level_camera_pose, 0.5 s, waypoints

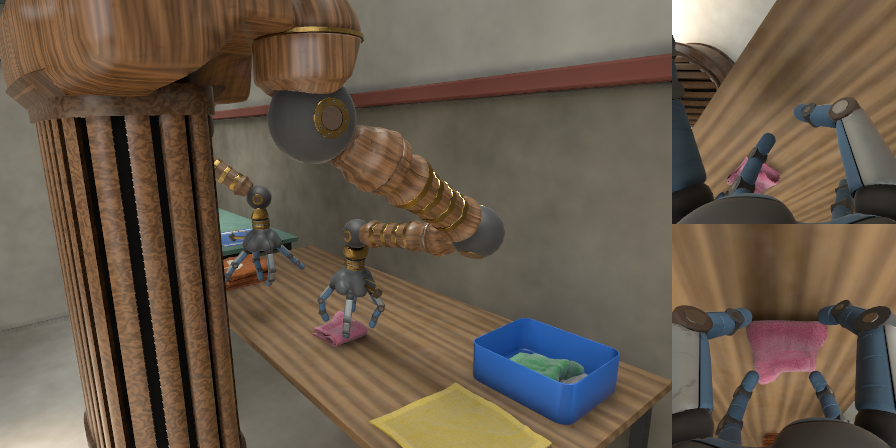R 20 580 1261, -10 98 14, -98 -12 14, 119, tips 0 -68 179, 71 0 179, 0 71 179, -70 0 179. L -264 510 1464, 0 100 0, -52 0 85, 44, tips 0 32 179, 146 0 157, 0 -32 179, -144 0 159. Base. Camera 649, -1 22 98, 100 4 0
R505645565490598514402488514119t500500500i500500500m500500500r500500500 L434627616500600500448500585044t500500500i500500500m500500500r500500500 B500500500

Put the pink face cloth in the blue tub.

R506648565490598515402488514102t500509500i491500500m500491500r509500500 Lr498500498
